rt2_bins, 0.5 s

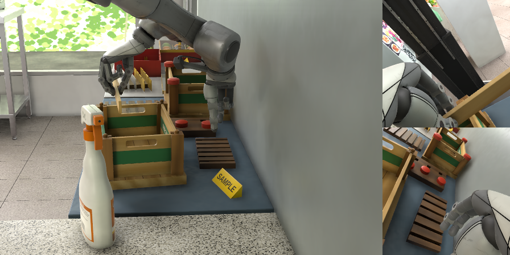R 606 -290 947, 0 0 -100, 42 91 0, 51, tips 13 17 134, 26 84 136, 7 84 135, -11 43 71. L 403 -51 976, -7 2 -100, 99 -9 -7, 2, tips 17 -41 134, 25 -59 135, 7 -59 135, -11 -47 60. Base. Camera 229 -1400 1336, 26 91 -33, 96 -27 1

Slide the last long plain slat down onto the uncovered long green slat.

0 128 128 128 128 128 128 130 128 128 128 128 128 128 128 128 128 128 128 128 117 55 128 127 128 130 255 127 128 128 128 128 128 128 128 128 128 128 128 128 128 128
